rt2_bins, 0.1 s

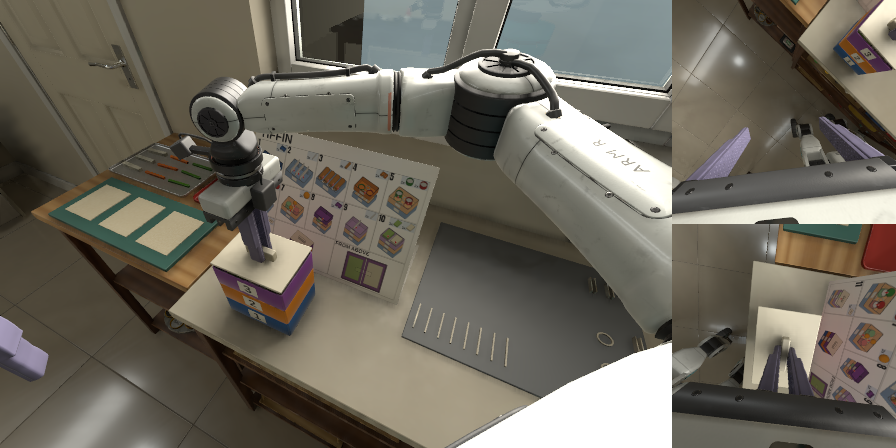R 526 -55 171, 0 0 -100, 66 -75 0, 13. L 362 251 295, 0 0 -100, 0 -100 0, 128. Base. Head -24 44. Camera 145 -33 583, 66 -29 -70, -41 -91 0

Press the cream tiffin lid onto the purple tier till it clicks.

0 128 128 126 128 128 128 255 128 128 128 128 128 128 0 128 128 128 128 128
